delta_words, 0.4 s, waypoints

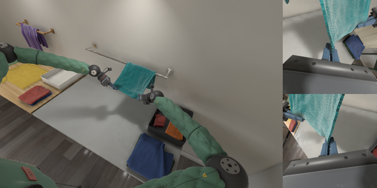R 48 729 685, -49 68 54, 87 35 34, 4. L -143 729 785, 72 69 -8, 23 -35 -91, 4. Base. Camera 1011, 6 70 71, 100 -9 0

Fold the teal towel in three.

R left 20 up 46 near 42 tipnear 9 tipleft 5 open 2 L left 22 up 47 near 41 tipnear 9 tipleft 5 open 2 B500501500
